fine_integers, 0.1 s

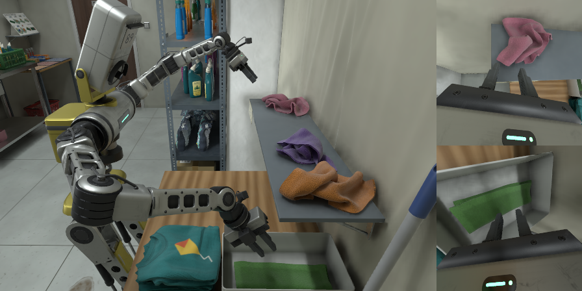R 573 -343 949, 60 0 -80, 80 1 60, 28. L 581 330 1254, 67 -14 -73, -21 -98 0, 41. Base. Camera 462 -931 1559, -3 89 -45, 100 3 -1
57303,-34309,94900,18453,18562,6118,2797,58085,32953,125402,28376,-2960,11148,4075,0,0,0

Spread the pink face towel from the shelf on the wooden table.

55287,-33938,97777,18321,18451,6639,3097,58794,33725,125199,28002,-3743,11036,4075,0,-3,2
